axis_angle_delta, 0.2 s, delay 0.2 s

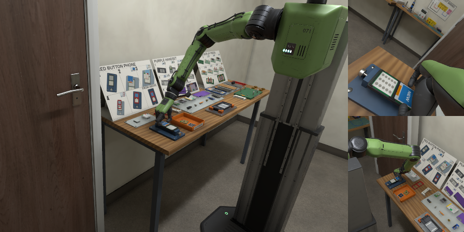R 233 -494 34, -1 3 -100, 100 9 0, 25, tips 17 19 106, 16 73 107, 6 45 63, -10 42 56. Base. Camera 1046 276 584, -69 -60 -40, -68 72 10

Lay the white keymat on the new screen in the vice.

position: 0.0 -0.1 1.3; rotation: -0.76 -0.56 -0.33 0.1; gripper: 2.6; thumb: -0.1 0.0 0.0; index: 0.0 0.2 0.1; middle: 0.0 -0.1 0.7; ring: 0.0 -0.1 0.5
base: 0.0 0.0 0.0
